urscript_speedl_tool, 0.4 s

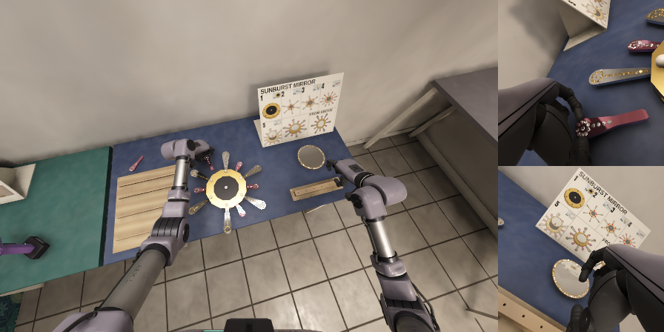R 350 652 250, -4 99 13, -25 -13 96, 20, tips 16 22 108, 23 71 109, 5 43 74, -11 40 66, -27 38 60. L -224 780 401, 0 100 0, -66 0 -75, 12, tips 14 -26 109, 22 -62 110, 5 -44 64, -12 -42 56, -28 -39 52. Base. Head 0 66. Camera 786, 0 91 41, 100 0 0

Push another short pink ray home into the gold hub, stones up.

speedl(in_tool([0.000, 0.000, 0.000, 0.00, 0.00, 0.00]), a=5) # right
rq_move(201) # right
set_thumb([0.000, 0.000, 0.000]) # right
set_index([0.000, 0.000, 0.000]) # right
set_middle([0.000, 0.000, 0.000]) # right
set_ring([0.000, 0.000, 0.000]) # right
set_little([0.000, 0.000, 0.000]) # right
speedl(in_tool([0.004, 0.002, -0.101, -0.01, 0.00, 0.01]), a=5) # left
rq_move(255) # left
set_thumb([0.002, -0.002, -0.003]) # left
set_index([0.002, 0.000, -0.003]) # left
set_middle([0.000, 0.000, 0.000]) # left
set_ring([0.000, -0.002, -0.002]) # left
set_little([-0.001, -0.003, -0.003]) # left
set_base([0.000, 0.000, 0.000])
set_head([0.00, 0.00])
